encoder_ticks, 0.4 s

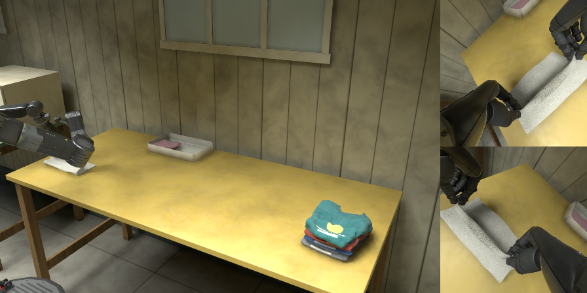R joints 54 25 -60 92 49 -82 43, 482 -65 75, -32 4 -95, 92 24 -30, 0, tips 15 36 125, 21 50 125, 3 49 125, -13 47 122, -27 49 110. L joints 59 36 -68 94 57 -75 43, 486 126 75, -32 -4 -95, -93 23 30, 0, tips 15 -37 125, 22 -50 126, 6 -50 125, -12 -47 121, -27 -49 110. Torso joints 336. Base. Camera -735 -1627 905, 78 48 -39, 52 -85 -2
2660,2337,1362,3099,2600,1111,2541,0,15,36,125,21,50,125,3,49,125,-13,47,122,-27,49,110,2724,2457,1273,3118,2697,1195,2534,0,15,-37,125,22,-50,126,6,-50,125,-12,-47,121,-27,-49,110,336,0,0,2048

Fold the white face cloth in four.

2671,2295,1365,2969,2633,1137,2477,0,22,82,99,18,24,112,5,37,119,-13,47,122,-27,50,110,2729,2402,1273,2984,2734,1207,2466,0,22,-82,99,17,-25,112,5,-38,119,-12,-47,121,-27,-49,110,336,0,0,2048
